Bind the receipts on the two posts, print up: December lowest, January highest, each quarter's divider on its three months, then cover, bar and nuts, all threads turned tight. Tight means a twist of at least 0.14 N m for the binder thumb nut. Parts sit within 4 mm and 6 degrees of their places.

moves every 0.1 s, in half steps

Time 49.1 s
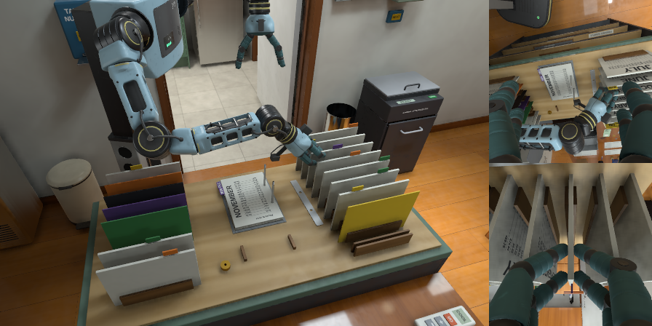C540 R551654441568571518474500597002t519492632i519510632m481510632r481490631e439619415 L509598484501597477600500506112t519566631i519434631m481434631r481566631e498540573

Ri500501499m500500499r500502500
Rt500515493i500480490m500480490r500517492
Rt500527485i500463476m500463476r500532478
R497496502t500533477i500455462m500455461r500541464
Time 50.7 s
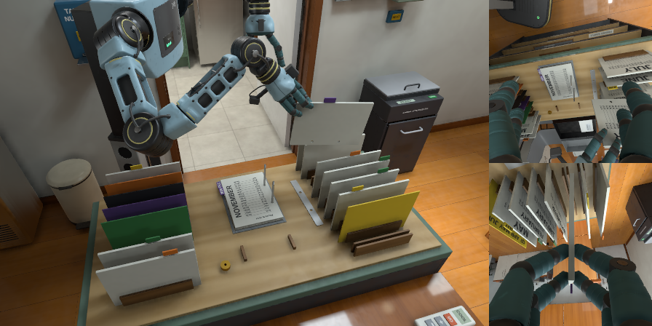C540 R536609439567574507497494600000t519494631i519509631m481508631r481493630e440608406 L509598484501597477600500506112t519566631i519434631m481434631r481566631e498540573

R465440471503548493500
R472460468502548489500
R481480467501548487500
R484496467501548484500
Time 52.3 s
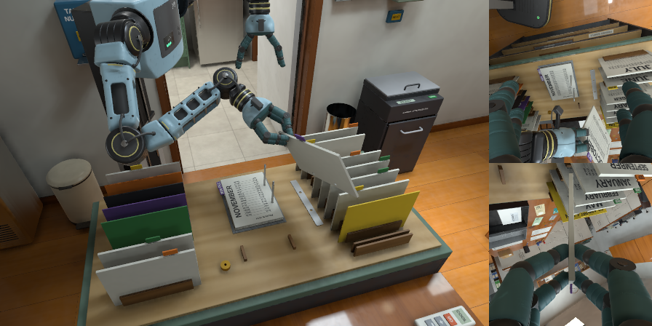C540 R523623420571541444570460559000t519494631i519509631m481508631r481493630e423620411 L509598484501597477600500506112t519566631i519434631m481434631r481566631e498540573

R450558509514524461500
R446558514515522459500
R439556522517518458500
R435554527518516457500
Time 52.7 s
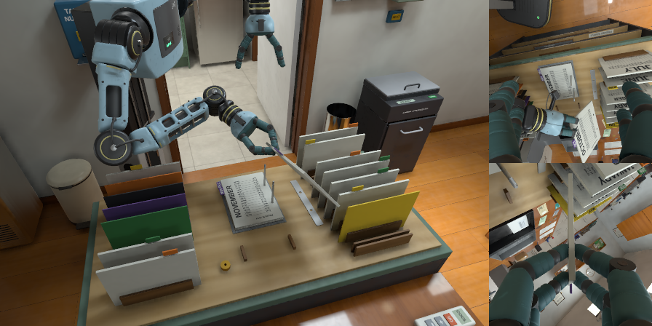C540 R514633422572531438565439546000t519494630i519509631m481508631r481493630e412624415 L509598484501597477600500506112t519566631i519434631m481434631r481566631e498540573

R430550533518510457500
R428546537520506456500t499530479
R426542541522502455500
R424538545523500456500
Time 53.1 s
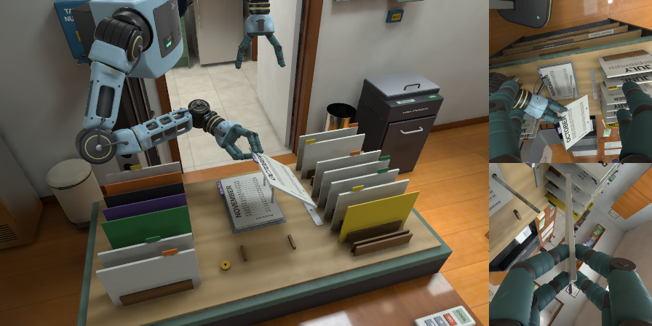C540 R502640428576520439549420535000t518494630i519509631m481508631r481493630e399624418 L509598484501597477600500506112t519566631i519434631m481434631r481566631e498540573

R423534548524496458500e441482508
R425532549524494458500e451478503
R426528551525492460500
R429524551526490461500
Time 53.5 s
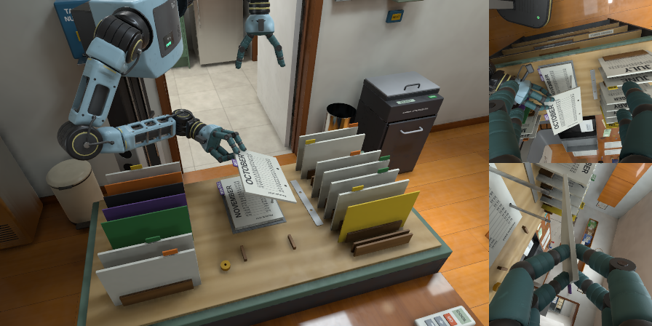C540 R490645436582510444527407523000t518494630i519509631m481508631r481494630e389620419 L509598484501597477600500506112t519566631i519434631m481434631r481566631e498540573

R435518550526488464500
R444516545524488468500
R462522532515492477500t500529481i500456461m500456461
R480530520508496487500
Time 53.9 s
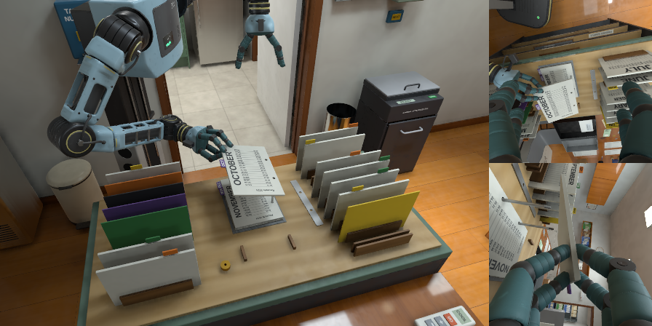C540 R481649442586503450511401511000t518494630i519509631m481509631r481494629e385618420 L509598484501597477600500506112t519566631i519434631m481434631r481566631e498540573

R493524507
hold
hold
hold
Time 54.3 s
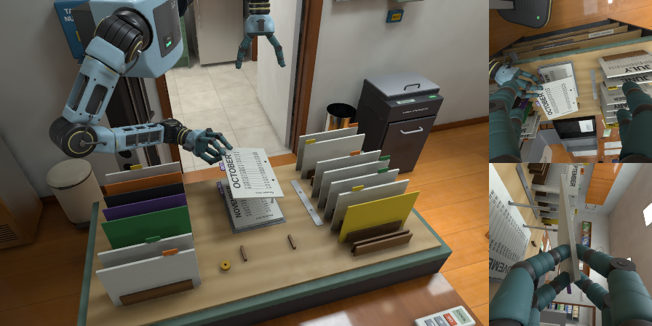C540 R481652443586503450509401511000t519494630i519509631m481509631r481494629e385619421 L509598484501597477600500506112t519566631i519434631m481434631r481566631e498540573

hold
R497510502494496492500
R494520502488494487500
R494522502488494487500
R497516502
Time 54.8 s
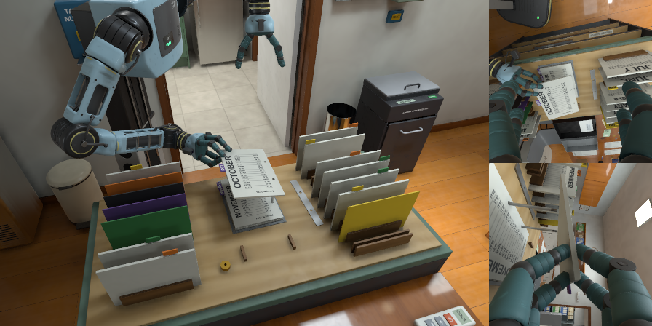C540 R481654443588496452504401515000t519494630i519509631m481509631r481494629e386620421 L509598484501597477600500506112t519566631i519434631m481434631r481566631e498540573

R498512501
R498514501
R497524502
R497538502
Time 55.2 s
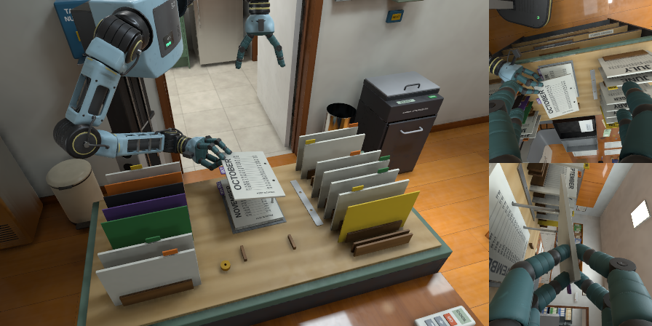C540 R481657443588495452503401516000t519494630i519509631m481509631r481494629e387621422 L509598484501597477600500506112t519566631i519434631m481434631r481566631e498540573

R498550504
R498556504
R498554504t500528482i500456460m500456460r500539465
R497548502
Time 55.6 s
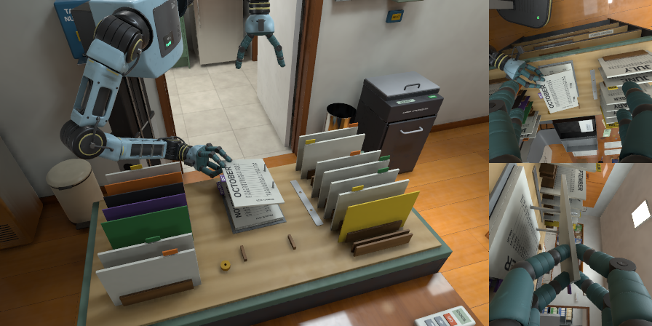C540 R481666443588494452502401517000t519494630i519509631m481509631r481494629e388624426 L509598484501597477600500506112t519566631i519434631m481434631r481566631e498540573

R498532501
Ri500455459
hold
hold
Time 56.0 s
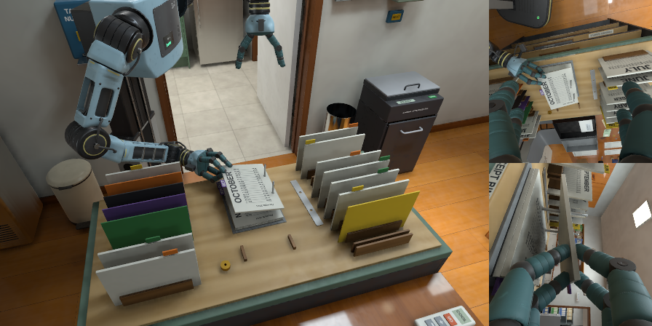C540 R481670443588494452503401516000t519494630i519509631m481509631r481494629e390626427 L509598484501597477600500506112t519566631i519434631m481434631r481566631e498540573

hold
R497498502500500500500t500515493i500473484m500473484r500523486
Rt499500500i500499500m500500499r500501500
Rt500498500i500502500m500502500r500498500
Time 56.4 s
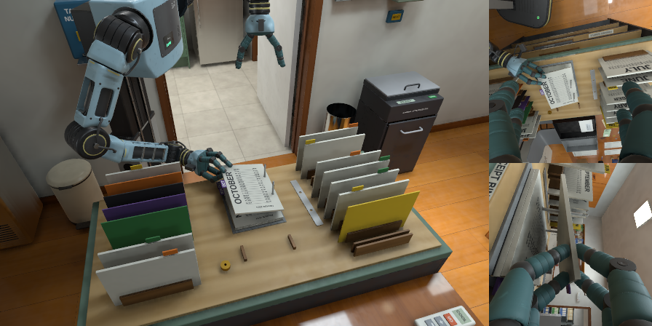C540 R481670443588495452503401516001t518493631i519511632m481510632r481492630e389625427 L509598484501597477600500506112t519566631i519434631m481434631r481566631e498540573

R498496501t500496500i500504500m500504500r500496500
Rt500492500i500506499m500506500r500492500
R498498501t500490500i500506499r500491500
Rt500494500i500504499r500492500
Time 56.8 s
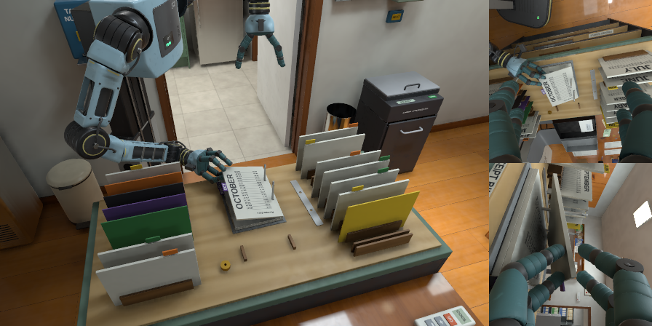C540 R481670443588495452503401516016t518484631i519517631m481516632r481484630e389625427 L509598484501597477600500506112t519566631i519434631m481434631r481566631e498540573

Ri500501499r500493500
Ri500499500
R500496503t500499500r500500501
Rt500504499i500494498m500491497r500506499
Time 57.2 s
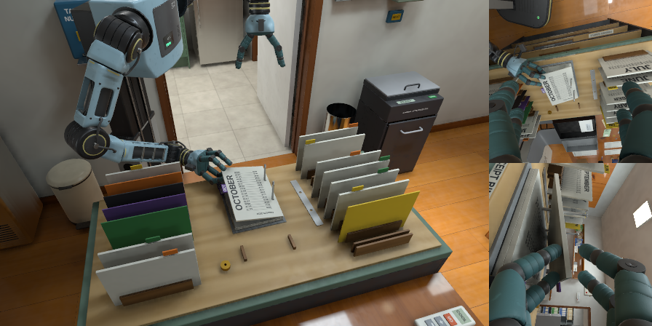C540 R481670443588495452503401516017t518483631i519517631m481517632r481479631e389625427 L509598484501597477600500506112t519566631i519434631m481434631r481566631e498540573

R498494501t500509497i500487495m500484494r500515496
R488496504t500513495i500481491m500478490r500521492
R469496512t500508497i500488495m500487494r500514495
R448498520t500504499i500495499m500494498r500507498
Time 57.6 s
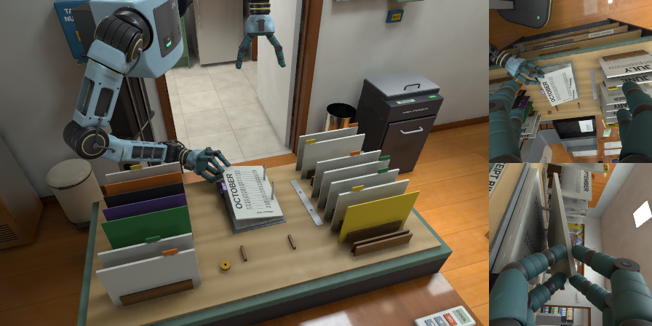C540 R479669443588495452503401516002t519489629i519508628m481504627r481488629e389625427 L509598484501597477600500506112t519566631i519434631m481434631r481566631e498540573

R433498526t500501500i500498500m500498500r500504499
R431488530499496498500t500500501i500501501m500502502r500500501
R443468534498486497500t500492503i500511504m500513504r500493503
R451448538498474497500
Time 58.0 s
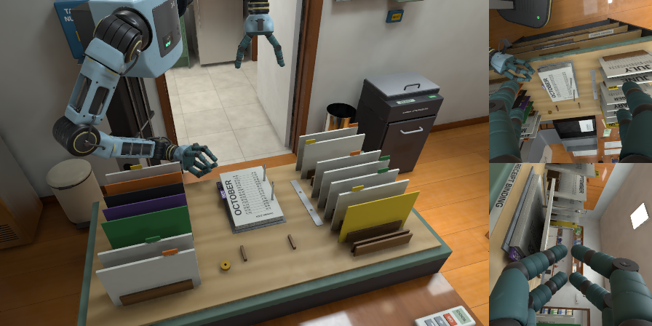C540 R468666449590494456502401517007t519487630i519511630m481509630r481487630e384622426 L509597485501597477600500506112t519566631i519434631m481434631r481566631e498540573

R457430543496464495500
R457418543495456494500
R457414543493454493500r500499500
R459416539491452494500
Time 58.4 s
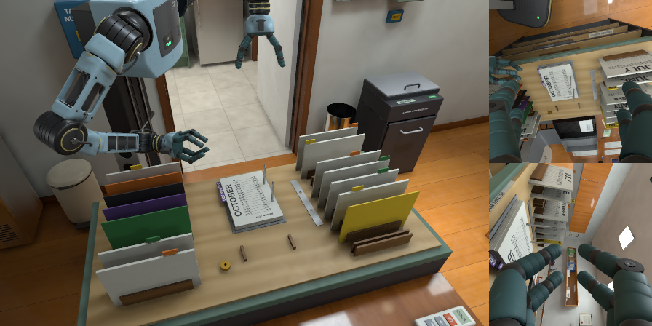C540 R462655455597492475496402518016t519483631i519516631m481516631r481483631e382612416 L509598484501597477600500506112t519566631i519434631m481434631r481566631e498540573

R461420535491452494500
R464424529491452494500
R465428523488452494500
R466434515486452495500
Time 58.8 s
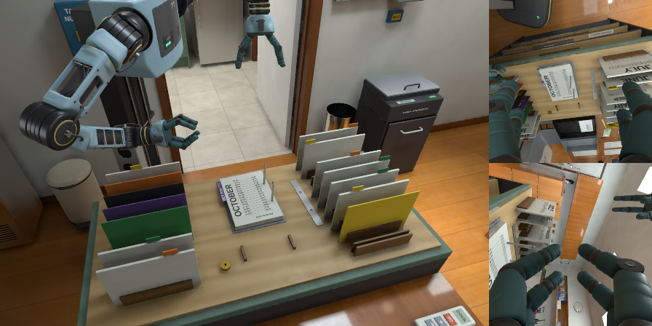C540 R456641461599489506488403522016t519483631i519516631m481516631r481483631e387599403 L509598484501597477600500506112t519566631i519434631m481434631r481566631e498540573

R469438508485452496500
R469446498483454497500
R472452488480454500500
R471460477477456499500
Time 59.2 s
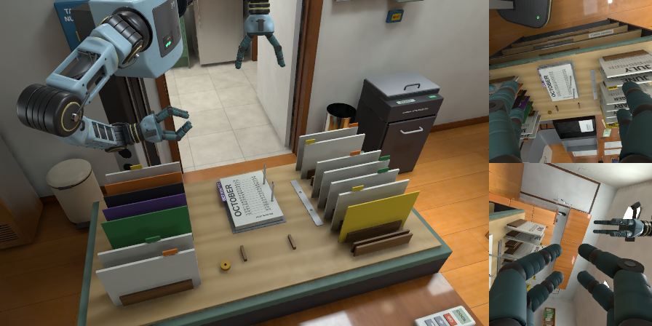C540 R450632460594491533482405527016t519483631i519516631m481516631r481483631e399582393 L509598484501597477600500506112t519566631i519434631m481434631r481566631e498540573

R471464464476458500500
R470472452472462503500
R470478441469464505500
R466488429466466505500
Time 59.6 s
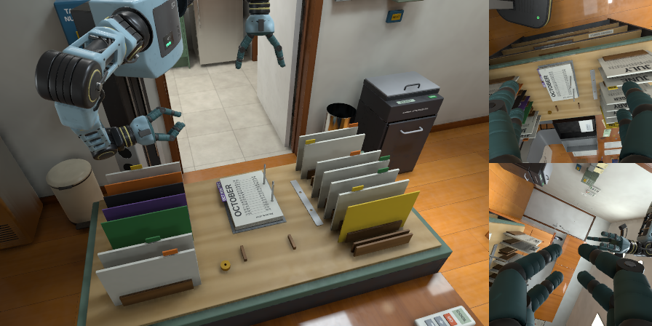C540 R445628452584500554477410537016t519483631i519516631m481516631r481483631e416564390 L509598484501597477600500506112t519566631i519434631m481434631r481566631e498540573

R463494418463470507500
R457498410460474506500
R453500403459478508500
R447502400457480509500
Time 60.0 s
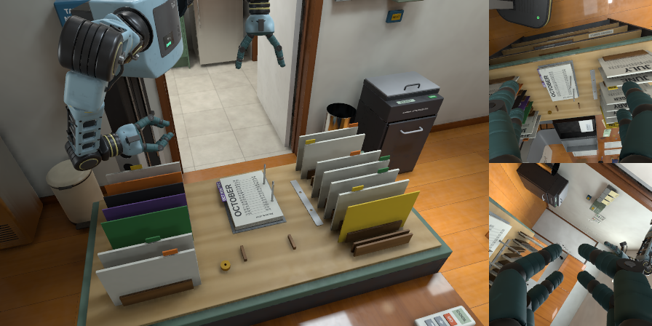C540 R438628437575517564474419552016t519483631i519516631m481516631r481483631e429552393 L509598484501597477600500506112t519566631i519434631m481434631r481566631e498540573

R445504399455484510500
R439506398455486510500e515470514
R436506401454488511500e495472511
R431506401454490511500
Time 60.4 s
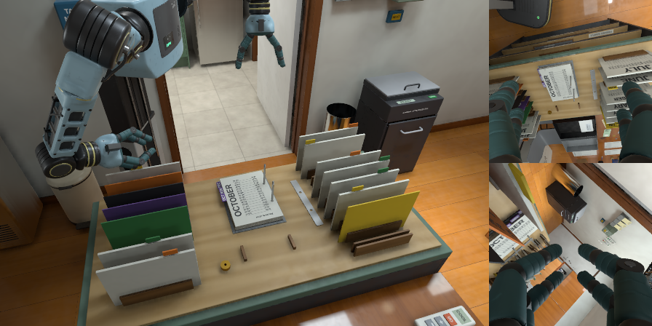C540 R428630420567538564473432569016t519483631i519516631m481516631r481483631e433546396 L509598484501597477600500506112t519566631i519434631m481434631r481566631e498540573

R427506405453492510500
R423506407453494510500
R422508413451496508500
R422510419451496508500
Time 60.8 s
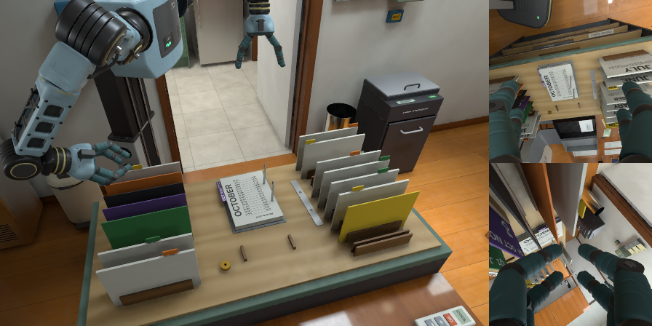C540 R416631405563557553473451583016t519483631i519516631m481516631r481483631e431545396 L509598484501597477600500506112t519566631i519434631m481434631r481566631e498540573

R422514423450498506500
R426520428451498503500
R432530433448500500500
R447544440450502496500
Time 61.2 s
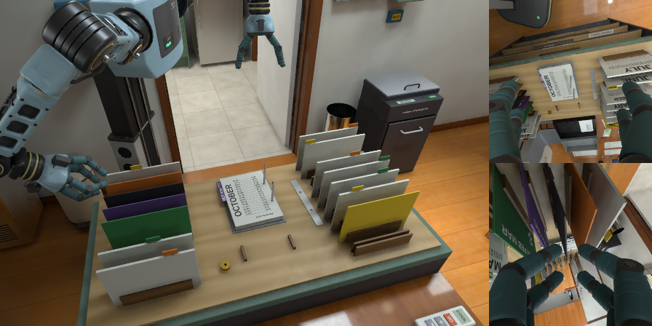C540 R405635392561570536473476593016t519483631i519516631m481516631r481483631e426547394 L509598484501597477600500506112t519566631i519434631m481434631r481566631e498540573

R465560449454504491500
R485566459462504488500
R500562473471504487500
R507546485480504490500
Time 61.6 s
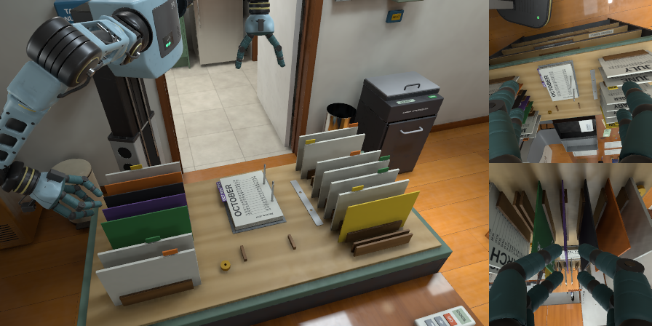C540 R402645385567571521474496596016t519483631i519516631m481516631r481483631e418552392 L509598484501597477600500506112t519566631i519434631m481434631r481566631e498540573

R506526495
hold
hold
R498500501
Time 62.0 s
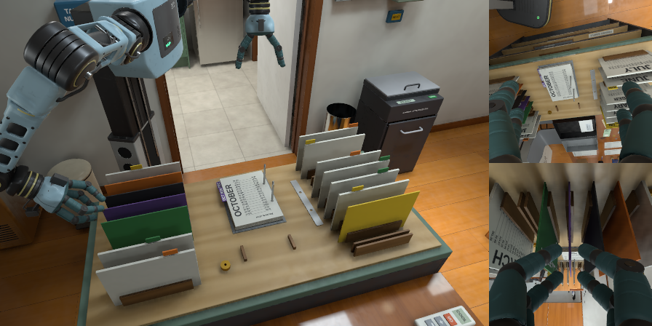C540 R403648385568571518475500597016t519483631i519516631m481516631r481483631e416554391 L509598484501597477600500506112t519566631i519434631m481434631r481566631e498540573

hold
R498500501
R500500503
R509508506
R519518506
R529530509499498498500
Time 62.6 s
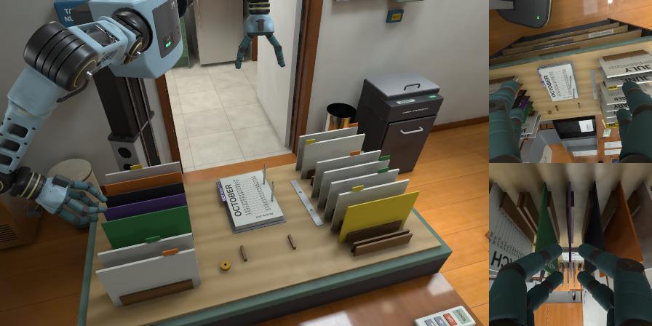C540 R404649385568571518475500597016t519483631i519516631m481516631r481483631e416554391 L509598484501597477600500506112t519566631i519434631m481434631r481566631e498540573

R533534508
R530532508
R525524507
R515514507
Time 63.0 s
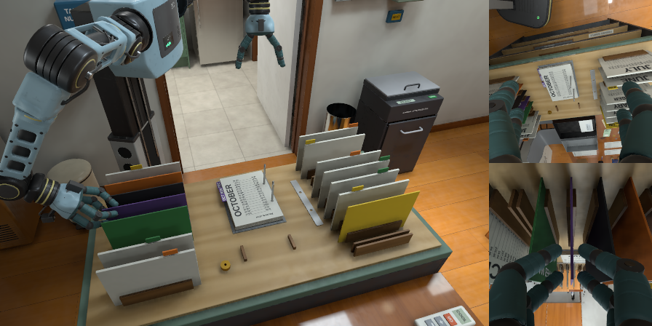C540 R410655386569570518474500597016t519483631i519516631m481516631r481483631e416555391 L509598484501597477600500506112t519566631i519434631m481434631r481566631e498540573

hold
hold
Rt500506500i500494500m500495500r500505500
hold
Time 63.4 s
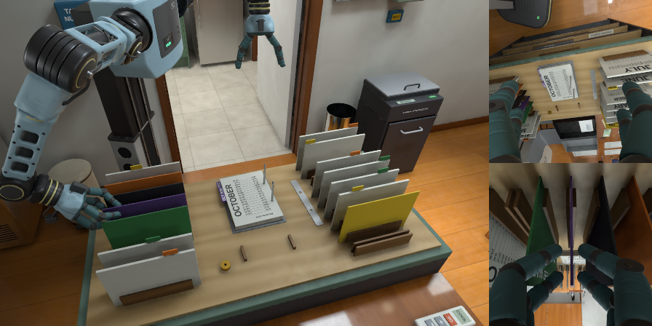C540 R411655386568571518474500597016t519483631i519516631m481516631r481483631e416555391 L509598484501597477600500506112t519566631i519434631m481434631r481566631e498540573

Rt500506500m500495500r500505500
Rt500506500i500494500m500495500r500505500
Rt500506500i500494500m500495500r500505500
Rt500506500i500494500m500495500r500505500
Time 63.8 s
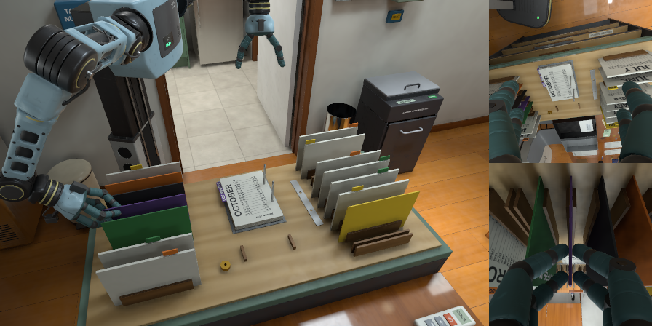C540 R411655386568571518474500597000t518492632i519509632m481509631r481490631e416555391 L509598484501597477600500506112t519566631i519434631m481434631r481566631e498540573

R500496503t500501500i500499500m500495500r500505500
R498482501t500507496i500489495m500491496r500509496
R500462503t500519488i500471482m500473483r500526484
R497432502t500529480i500459466m500461467r500539468
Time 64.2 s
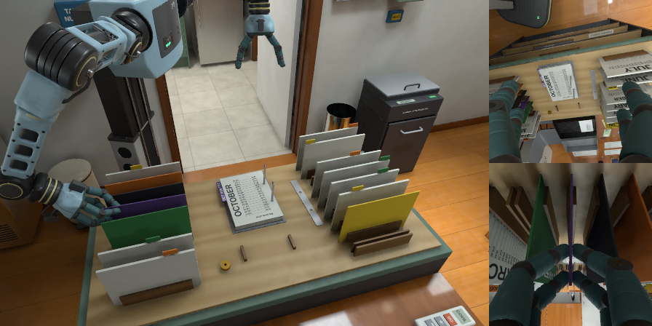C540 R411653386568571518474500597000t519494631i519507631m481507631r481493631e417553392 L509598484501597477600500506112t519566631i519434631m481434631r481566631e498540573

R502410503502500499500t500531477i500456460m500458461r500541462
R518402502511502492500t500530478m500459462r500541463
R543408501522504486500i500457461
R566424499532508479500
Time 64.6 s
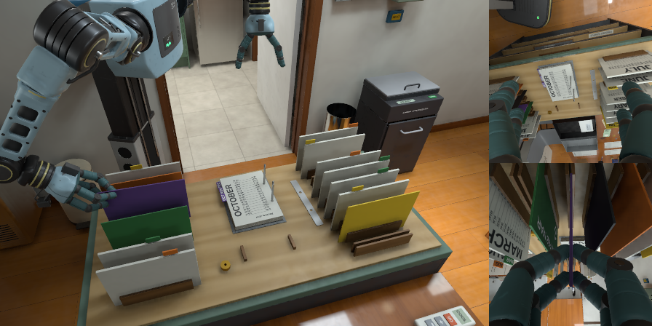C540 R413639386570568520475497597000t519495630i519507631m481506631r481494630e423545395 L509598485501597477600500506112t519566631i519434631m481434631r481566631e498540573

R585442498537510476500
R598458499541512475500
R607470502541514475500
R613478507540516476500
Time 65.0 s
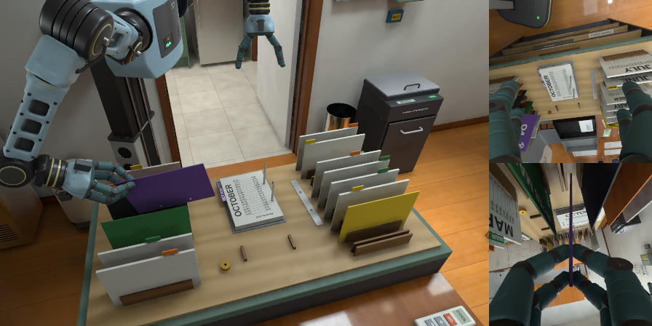C540 R429630386579553529480478595000t519495630i519507631m481506631r481494630e426541397 L509598484501597477600500506112t519566631i519434631m481434631r481566631e498540573

R619484511538518478500
R625488516539520479500
R630492520539522479500e506498501
R633494527538524480500
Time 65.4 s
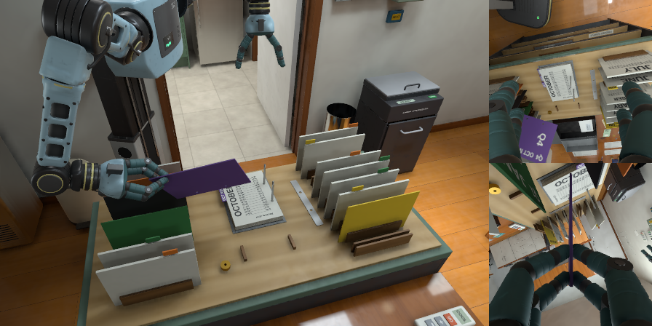C540 R450628388588537530486459590000t519495630i519507631m481506631r481494630e426540397 L509598484501597477600500506112t519566631i519434631m481434631r481566631e498540573

R632496533537524483500
R632498540537526483500
R632500546537526483500
R627502554536528484500t500529479
